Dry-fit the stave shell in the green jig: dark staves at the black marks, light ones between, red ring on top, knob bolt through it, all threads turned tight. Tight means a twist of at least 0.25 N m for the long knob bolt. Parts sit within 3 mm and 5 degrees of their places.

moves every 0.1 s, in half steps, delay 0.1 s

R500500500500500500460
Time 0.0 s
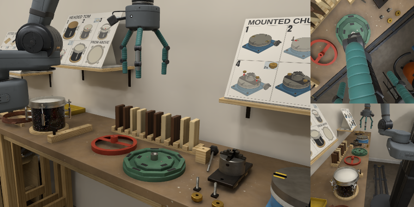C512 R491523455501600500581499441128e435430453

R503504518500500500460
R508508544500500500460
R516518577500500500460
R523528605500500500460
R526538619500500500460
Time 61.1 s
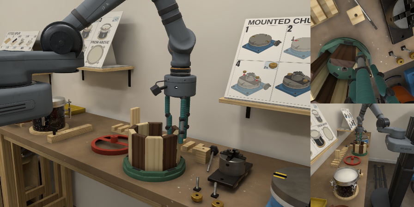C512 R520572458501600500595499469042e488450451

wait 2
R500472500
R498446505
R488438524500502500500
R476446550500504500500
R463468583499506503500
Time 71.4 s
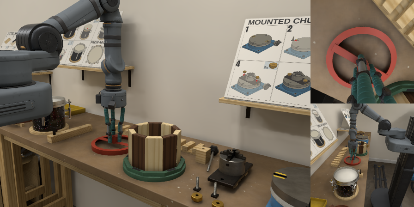C512 R460594510500600500568500574028e454462503

R502454499
R501428497e499434464
R502392495
R514366482501502502500
R524370467503504501500
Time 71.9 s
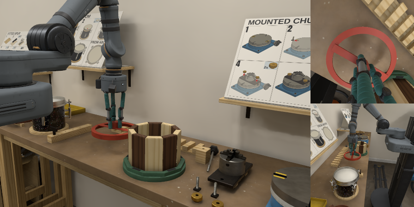C512 R462571509500600500568500573028e450443489

R537400452501506502500
R558426438500506500500
R576458424500506500500
R584482412498506501500
R583496409498506501500
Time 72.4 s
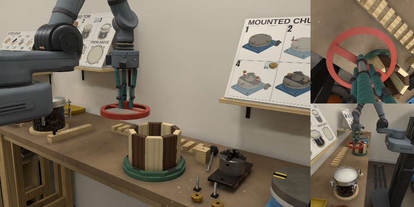C512 R475554494499600501571500570028e451433469

R579504410499506498500
R578508413499506498500
R574506419499506498500
R563504434
R544502451
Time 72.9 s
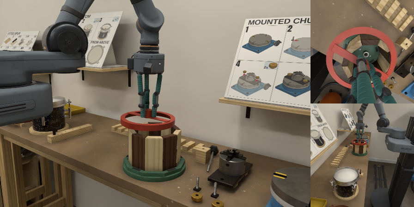C512 R497556470499600500575500567028e466435454

R522500474500502500500
R506498493
hold
hold
hold
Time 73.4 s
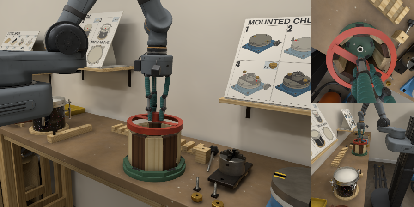C512 R501557465499600500575500566028e471436450

hold
R500506500
R500516500
R498520501499502498500
R498518501
R500518500500500500500
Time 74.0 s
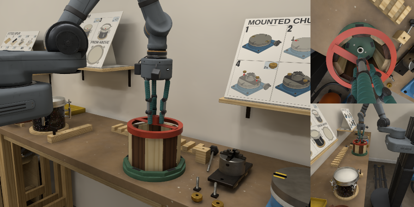C512 R501561465500600500576500565028e473437451

R499520498501500502518
R502512499500500500500
hold
hold
hold
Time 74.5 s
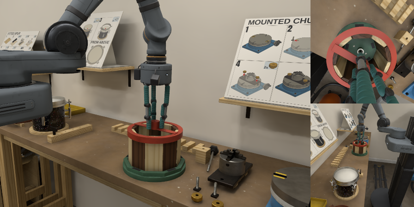C512 R501564466500600500576500565041e476439453

hold
hold
hold
R500474500
R505448502
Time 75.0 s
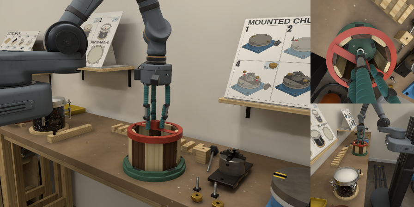C512 R501564465500600500576500565045e476439453

R520444507499508498500
R540456515497518497482
R571482529494534496500
R596508539492548495500
R605526541490558491500
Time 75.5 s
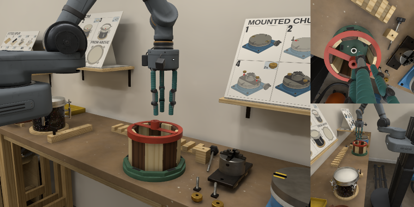C512 R510553469502600498584499554038e472437453

R604534542490564485500
R598544540493568481500
R595556537494566479500
R589568532494560479500
R580574530497554480500
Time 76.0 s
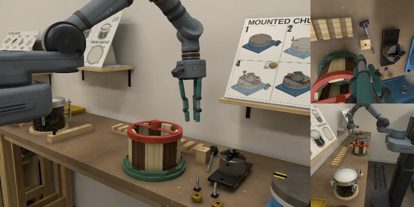C512 R537563480509599487600491498028e489457467

R563574519500538483500
R548572509499524487500
R532558501
R518544497
R510524498
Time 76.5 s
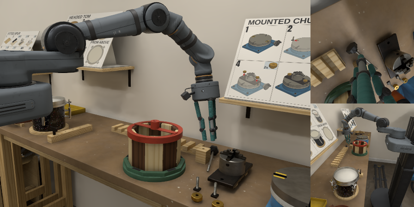C512 R553583484514597480592480467028e499483474

R503508501501500497500
hold
hold
R500520496
R503538492
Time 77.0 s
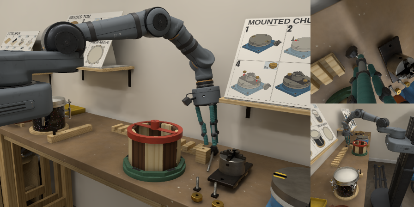C512 R554585484515597481592479467028e499483474

R505546492
R506542493
R506534493
R504526494
R503516497
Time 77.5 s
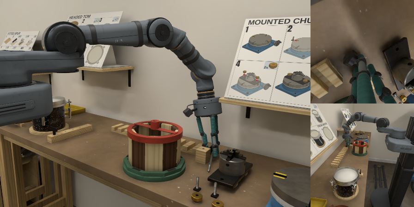C512 R555596482515597481592480467028e501492473

hold
hold
hold
hold
R500502500500500500480
hold
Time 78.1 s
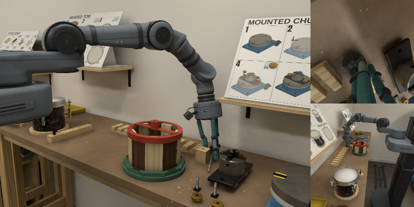C512 R555598481515597481592479467028e501493473

hold
hold
hold
hold
R500498500
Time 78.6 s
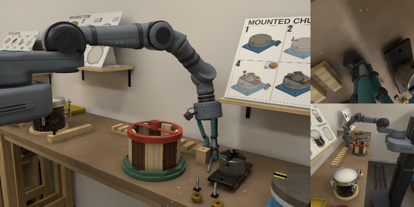C512 R555598481515597481592479467014e501493473

hold
hold
hold
R503482503
R505464507
R504454509
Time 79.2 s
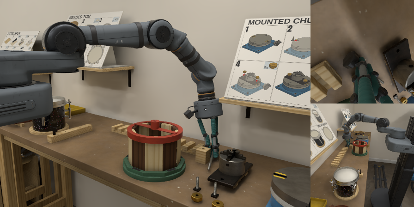C512 R556595482515597481592479467014e501492473

R503454507
R502452510
R497448514500502500500
R490432523501510502500
R482416530503520501500
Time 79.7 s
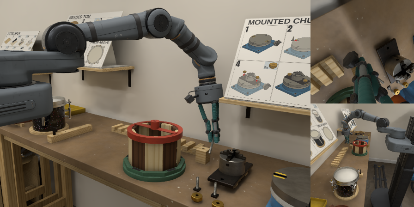C512 R556581485515597481592479465014e499484473

R479410534503528501500
R475410535503536501500
R455424539503544503500
R433442543503548503500
R406466544501554502500
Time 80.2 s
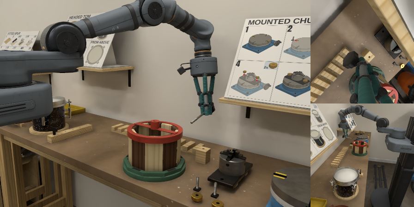C512 R547559495508598481576482437014e494474477

R386488543499558503500
R380500543499560503500
R379504542499560503500
R379510537497558503500
R379518531495556504500
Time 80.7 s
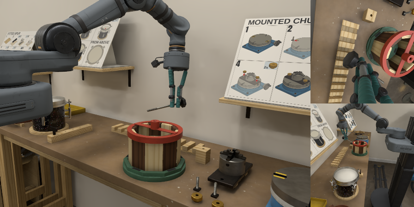C512 R516557507496598481532483407014e479462486

R381530524494550502500
R384540516494542502500
R389552506496528501500e447494529
R394562497498512501500
R400570489
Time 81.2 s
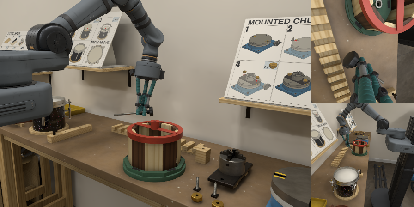C512 R484568511487597480496480402014e464457494

R408574483
R427574483
R446570486
R469560492
R486546497
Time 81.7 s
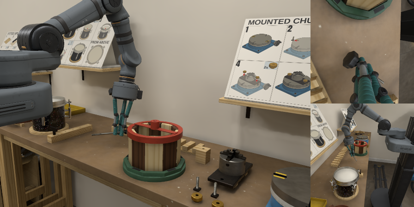C512 R464588507487597480496479402014e457463502

R497526499
hold
hold
hold
R500510500
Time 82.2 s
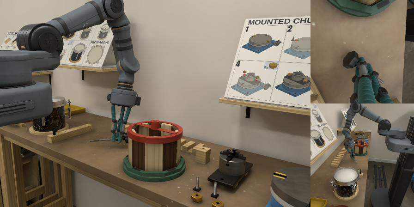C512 R463593507487597480496479402014e458467504

R500522500
R501522502
R500516500500502500514
R500508500
hold
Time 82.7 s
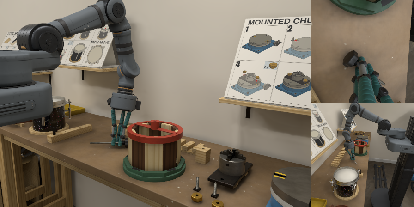C512 R463598507486597480495479402019e459471505

hold
hold
hold
R498476501
R498450501501498502536
R500440500504488509500
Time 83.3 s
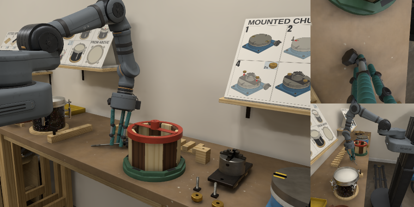C512 R463596507486597480495479402028e459470505

R504444499508476516500
R515462499515460529500
R523480500521446539500
R529492502527440543500
R527498503533442541500
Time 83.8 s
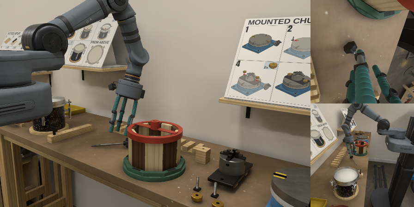C512 R466583507473595485526492404058e465463498

R523502500536444540500
R523504500540444538500
R526508501544446537500
R524510502548450535500
R523510500551452534500
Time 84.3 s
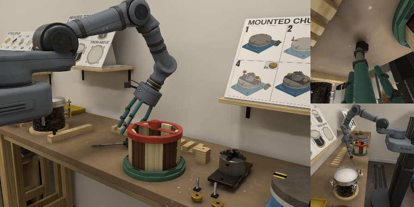C512 R473584507446584493567538437064e484476490

R525510499553454531500
R526514501551458528500
R524516502548466525500
R515510501529480515500
R504504499510494505500
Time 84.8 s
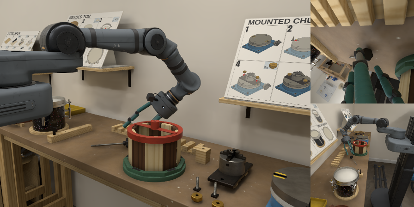C512 R479587508425567501566574493064e497501481

hold
hold
hold
hold
R503502501
